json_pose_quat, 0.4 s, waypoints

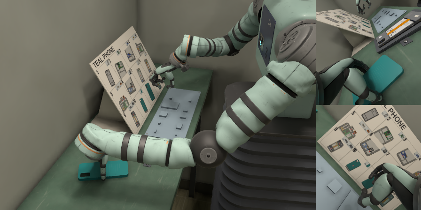R 386 -203 96, -1 -1 -100, 99 -14 -1, 19, tips 14 18 91, 14 61 91, 5 36 62. L 525 188 14, 0 0 -100, -26 97 0, 64, tips 12 0 104, 18 -77 105, 3 -78 105. Base. Camera 280 937 695, 9 -86 -51, -99 -11 1
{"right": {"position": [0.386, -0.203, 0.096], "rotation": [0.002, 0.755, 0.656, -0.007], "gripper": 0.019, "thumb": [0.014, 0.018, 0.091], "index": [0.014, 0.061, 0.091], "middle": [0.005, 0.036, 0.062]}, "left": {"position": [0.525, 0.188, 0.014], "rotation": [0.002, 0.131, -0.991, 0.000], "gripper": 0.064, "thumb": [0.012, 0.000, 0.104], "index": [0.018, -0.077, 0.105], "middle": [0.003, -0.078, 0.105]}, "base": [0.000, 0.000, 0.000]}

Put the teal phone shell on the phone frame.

{"right": {"thumb": [0.014, 0.017, 0.091], "index": [0.014, 0.061, 0.092], "middle": [0.005, 0.037, 0.061]}, "left": {"position": [0.507, 0.174, 0.056], "rotation": [0.000, 0.089, -0.996, 0.000], "gripper": 0.049, "thumb": [0.013, -0.018, 0.104], "index": [0.018, -0.064, 0.105], "middle": [0.003, -0.072, 0.105]}}
